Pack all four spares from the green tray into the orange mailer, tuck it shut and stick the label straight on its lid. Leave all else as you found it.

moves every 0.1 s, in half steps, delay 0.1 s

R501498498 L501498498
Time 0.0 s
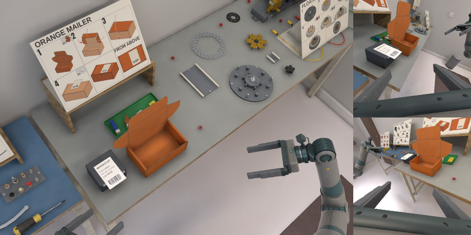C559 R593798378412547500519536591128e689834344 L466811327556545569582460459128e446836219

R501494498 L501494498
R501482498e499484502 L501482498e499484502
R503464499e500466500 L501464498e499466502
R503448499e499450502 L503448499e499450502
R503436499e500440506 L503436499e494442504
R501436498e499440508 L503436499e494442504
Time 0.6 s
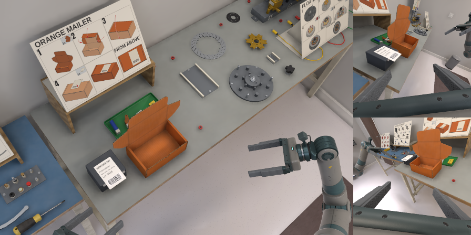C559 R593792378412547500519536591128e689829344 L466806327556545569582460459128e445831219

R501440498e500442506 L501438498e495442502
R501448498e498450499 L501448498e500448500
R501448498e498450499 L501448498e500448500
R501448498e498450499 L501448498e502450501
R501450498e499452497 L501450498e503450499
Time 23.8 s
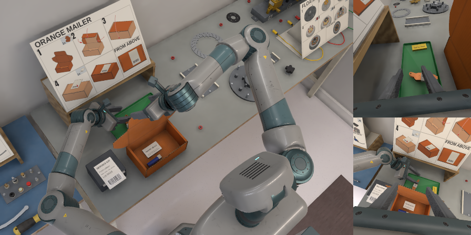C559 R492764416453581535559500581084e582714450 L473829445551568552572500430056e432781324

R494466587499454502500e606526519
R498478582502452501500
R502494577502454501500
R506510570502454501500
R510532565499454502500
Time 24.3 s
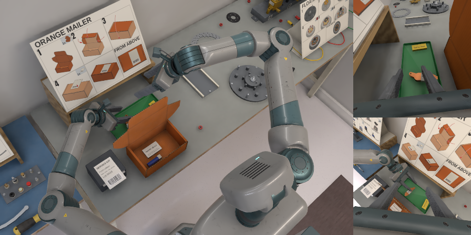C559 R491759435444581516528500596084e605719454 L473829445551568552572500430056e432781324

R516552561499454502500
R522576555499454502500
R526592550502454501500
R530606545502454501500
R531612543502454501500
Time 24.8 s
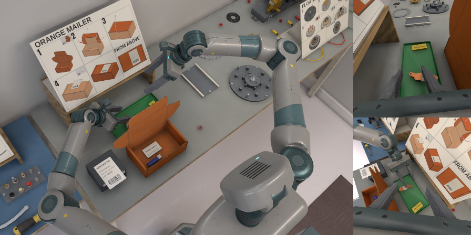C559 R495774448442581495493501600084e617733455 L473829445551568552572500430056e432781324

R534614542502454501500
R534614542502454501500e508562496
R535614543500454500500e495560496
R535616543500454500500e480560497
R535616543500454500500e467562497
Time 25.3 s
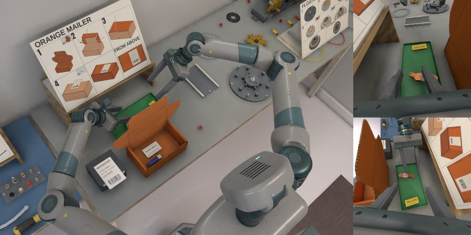C559 R503799458446581476459501591084e622747454 L473829445551568552572500430056e432781324

R535616543502454501500e456558497
R535614543502454501500
R534606540502456501500
R524574528502470501500
R512536513502484501500
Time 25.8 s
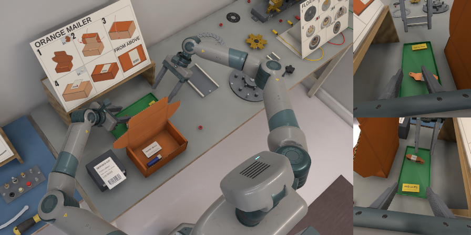C559 R510825468457580458431501572084e614760453 L473829445551568552572500430056e432781324

hold
hold
hold
L513512516497498503469
L531526533493494508460
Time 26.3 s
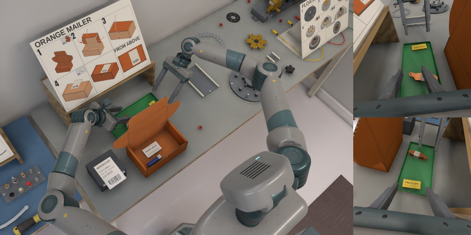C559 R511827469459580457428500569084e611762453 L473829445551568552572500430056e432781324

L542536543490492509460
L539540540490492509483
L525538524
R499496496 L510534508
L492522486499498502500
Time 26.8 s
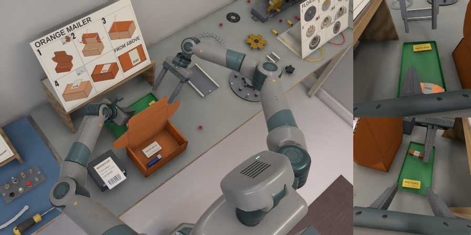C559 R511827469459581457428500569084e611762453 L481837453545574550575500433000e439780334

L479510471
L471500462
L470498459
L471498457
L471498457
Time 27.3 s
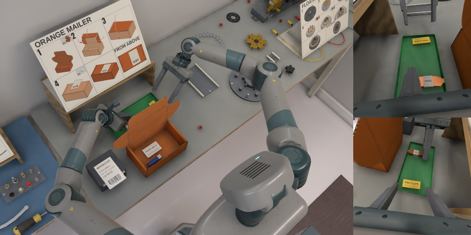C559 R511827469459581457428500569084e611762453 L476839447544574550575500434000e436782329

L471498457
L471498457
L470498459
L472494460500502500500
L481478470500506500500
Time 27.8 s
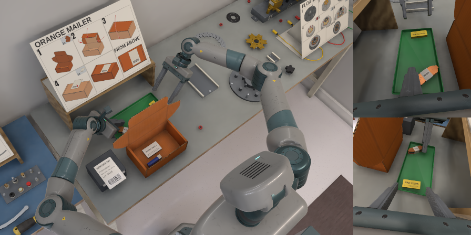C559 R511827469459581457428500569084e611762453 L469839439544574550575500434000e431782321

L493460478499512502520
L502456482496524505500
L506466479495534507517
L507478475493542508500
L508484473493544508515
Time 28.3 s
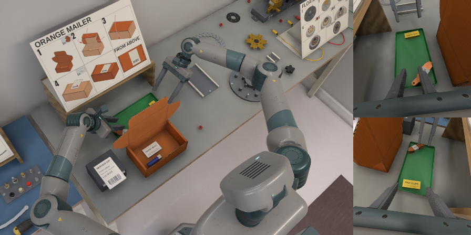C559 R511827469459581457428500569084e611762453 L468833434549577542564501423035e428778320

L508484471493546508500
L507488470495544509500
L506490479496530505500
L502494488
hold
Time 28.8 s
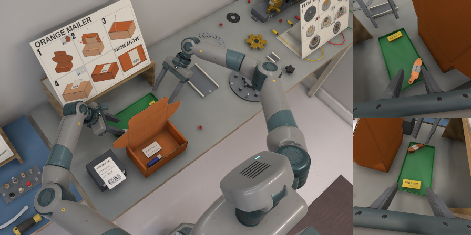C559 R511827469459581457428500569084e611762453 L469830429554581523539500408050e431773327

hold
hold
R490510488 L506502496498514510497
R480522480 L510506495498526518496
R474532471 L515510495496536524500
R474532473 L513512494495538526497
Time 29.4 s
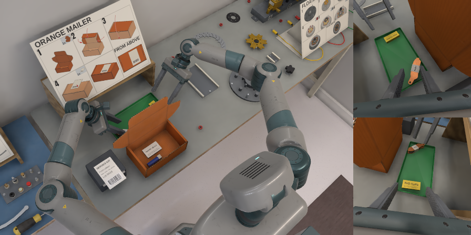C559 R510829468459581457428500569084e610763453 L470831429552583519532501405046e432771331

R475532474 L513512494495540526500
R479530475 L512512496496538524500
R483528481 L510522495495530519500
R490526488 L506530496496522516500
R495524492 L504538495
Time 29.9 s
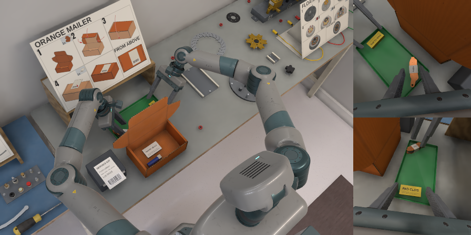C559 R505836463459581457428500569084e607767452 L473834428539592502504501400043e439766341

R498522493 L501538496
L499528496
R499504497
R499498497
R499498497501500498460 L501498498500500500460
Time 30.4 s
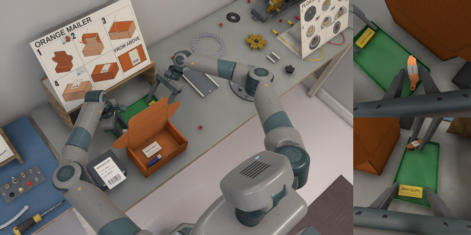C559 R504841462459581457428500569084e606769451 L473841428536593500499500400043e442768343

R499498497501500498460 L501498498500500500460
R499496497500500500460 L501498498500500500462
R501496498500500500490
R501494496500500500490 L501494498
R501480496500500500490 L501480498
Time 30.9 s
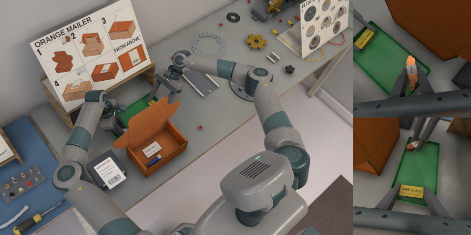C559 R504841462459581457428500569069e605769451 L473841428536593499499500400028e442768343

R501464496 L501464498
R501450498 L499450497
R501450496 L499448496
R499464497 L499462496
hold
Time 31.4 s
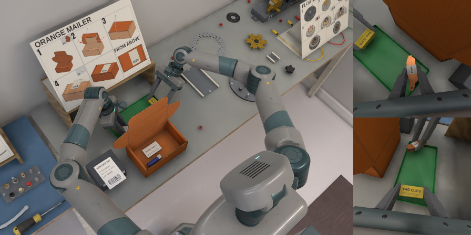C559 R504834462459581457428500569069e607766452 L473835428536593500499500400028e440765343

hold
hold
hold
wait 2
R501496496
R502496494 L500496494
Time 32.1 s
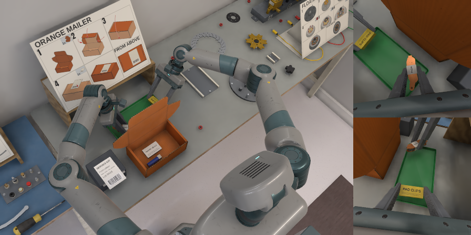C559 R504832462459581457428500569069e607765452 L473833428536593499499500400028e440764343

hold
hold
hold
hold
R498488499500508500500 L476476468500486500500
R495478502502516501500 L451454437500470500500
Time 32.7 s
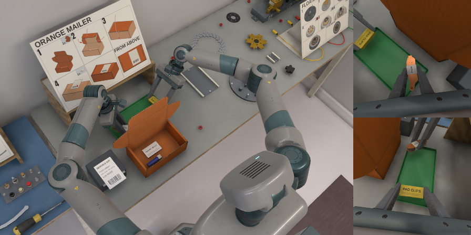C559 R504832462459581457428500569069e607765452 L473833428536593499499500400028e440764343

R492470504502522501500 L430436413502458501500
R491466501502524501500 L427432403501454498500
R492468504500524500500 L427432403501454498500
R495468507500524500500 L425432407499454497500
R493470506500522500500 L427432407499456497500
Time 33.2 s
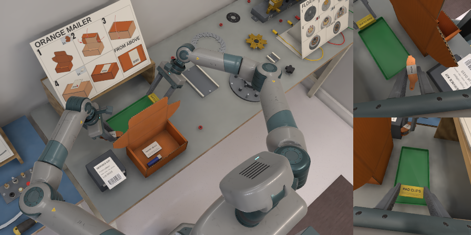C559 R503827463453581464439500579069e612763453 L460821412534594510527501404028e423760321

R493468506500524500500e511480504 L428432406498456499500
R494470504500524500500e511480504 L436430402500456500500
R494468504499524502500e511480504 L453428402500454500500e466458383
R496468505499522502500 L490428405499458497500
R496468505500522500500 L532430412499462497500
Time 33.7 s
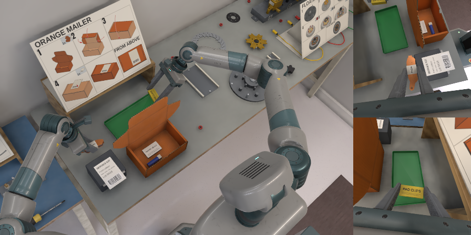C559 R501821465448581473454500589069e616758453 L445807392529593521558501418028e411752294

R495470507500524500500 L577440430498472499500
R495470507500524500500 L605448445500480500500
R495470507500524500500 L621458459498486499500
R495470507500522500500 L626462463499490497500
R493468506500522500500 L628464466499490497500e505474544
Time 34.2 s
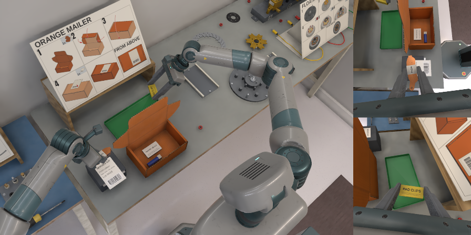C559 R500814466444581482470500596069e620754454 L460794377523593527574501433028e409746282

R495470507500522500500 L628464466501490498500
R496468505500524500500 L630470475500484500500
R496470505502524501500 L628480487500476500500
R495470507502524501500 L615494510499466497500
R495470507500524500500 L599506528499460497500
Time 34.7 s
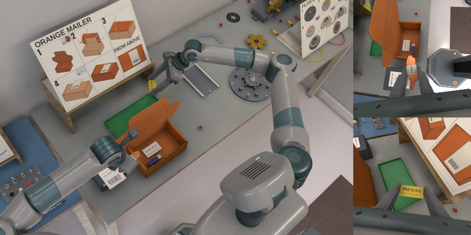C559 R498808468442581493488500599069e621750454 L487788371520593529581501442028e411740296

R495468507500524500500 L575518540501456498500e541496620
R496468505500522500500 L559526547501454498500
R497468503500522500500 L543532552503454499500
R497466503500522500500 L535532555501454498500
R495468502500524500500 L530534558502454501500
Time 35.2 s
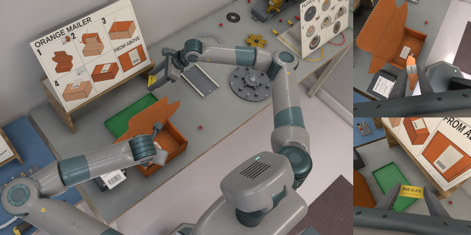C559 R498802470441581503505500600069e621747454 L504792379510593534596500471028e421739321

R496470501500524500500 L530536558502454501500
R496468501500524500500 L528536557502454501500
R496466499500524500500 L528536557500452500500
R497466497500524500500 L529536555500452500500
R498466495502522501500 L529536555502454501500
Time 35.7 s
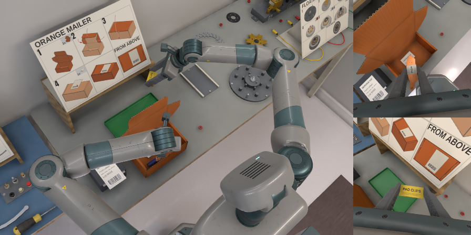C559 R497795471443581513523501597069e620743455 L510801393498594535600500506028e433745340

R498466493502522501500 L529534555502454501500
R497464490500522500500 L527536555502454501500e564526558
R498464489501524498500e478476503 L527536555502454501500e566528554
R497462484501524498500 L527540555502454501500e567530550
R499462478501524498500 L524554556503456499500e567538544
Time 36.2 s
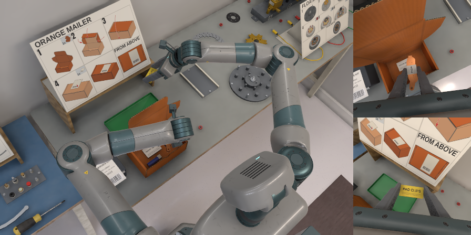C559 R496788470446581523540500592069e618740455 L517809406485594532591500541028e448751354

R502460471500524500500 L519570554502460501500
R502460467500522500500 L508588543502472501500
R500460466500522500500 L495598530
R501472475 L490594516
R500484483 L490584509
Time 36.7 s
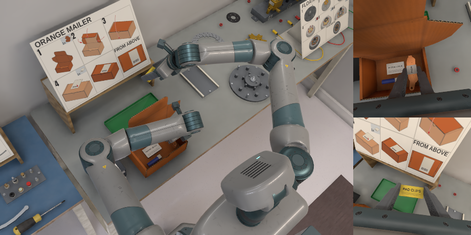C559 R496780465451581533556500583069e613734455 L520826417477593527577501563028e460762360

R500494494 L494568504
L497556501500500500510
L501534498
L499516496
hold
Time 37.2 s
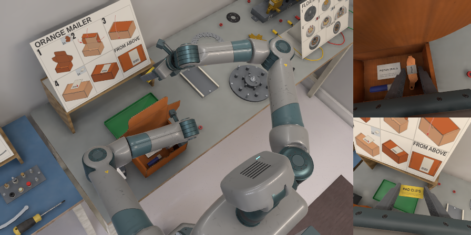C559 R497778463452581534558500581069e612733455 L519841418477593527577501564038e461770358

hold
hold
hold
L501470498
L501442496
L505410491
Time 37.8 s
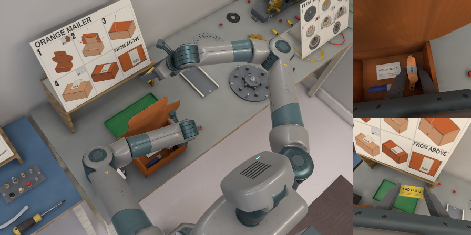C559 R496778463452581534558500581069e612733455 L519841418477593527577500564038e461770358

R502494490500502500500 L506396483
R502480465500508500500 L498392470500508500500
R505464434500512500500 L481398459500518500500
R505454410503516499500 L457424448502530501500e424446457
R507452400501516498500 L437450445502538501500
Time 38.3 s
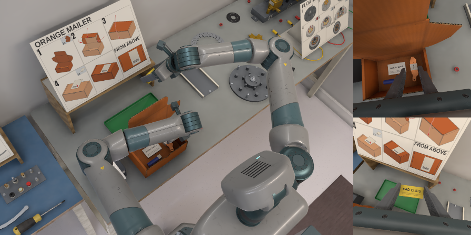C559 R497776459453581535561501579069e610732455 L519820415478593529580500560038e457759359

R507452398501514498500e447454493 L425474443502544501500
R509454401498512499500 L423484444501544498500
R510456402500512500500 L424486445501544498500
R511458400500514500500 L424484445502544501500
R512464398501514498500 L424484445502544501500
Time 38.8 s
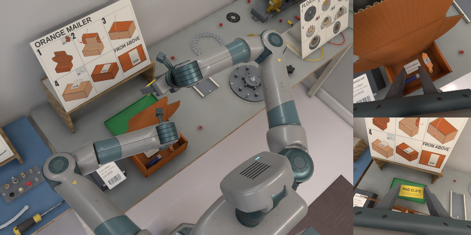C559 R498766438457581540569500572069e599722454 L503813403489593536595499533038e435752341

R510472397499514497500 L425486443502544501500e419482377
R512502404499512497500 L425486443501544498500e426476371
R513534413498510499500e432476477 L426484445503544499500
R513566435500508500500e447488483 L429482450502544501500
R513582454e457508489 L433482456502544501500
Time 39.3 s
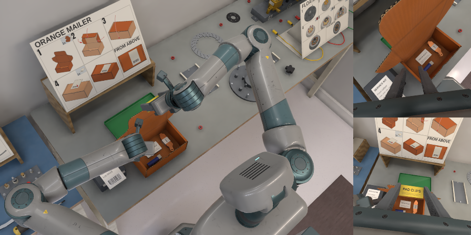C559 R500764417461581545576500565069e582715450 L487810391502592539600498499038e418748315

R513596471 L438480465502544501500
R511602481 L442478472502544501500
R511606487 L446476478502544501500
R510606489e482580504 L450474484502544501500
R510606489e486578503 L456472492503544499500
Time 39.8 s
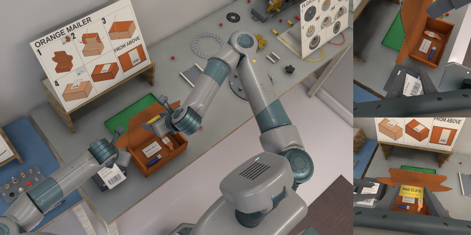C559 R502784410462581545577500564069e575723449 L473806384514591538594499466038e410743292

R510604491500500500500 L462470499503544499500
R509604493 L466468507502546501500
R506602496 L469464514502546501500
R503600499e501576498 L479458533502546501500
R499594504e503564497 L492456546502542501500
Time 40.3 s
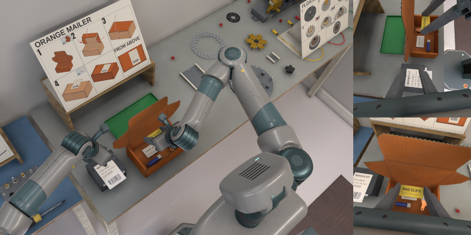C559 R504808408463581545577500564069e572741449 L463799384527591532577500437038e409741286

R497590508 L501466539502528501500
R497588509 L503482520500514500500
R495582509
R493574506e508550495
R497562503e505540493
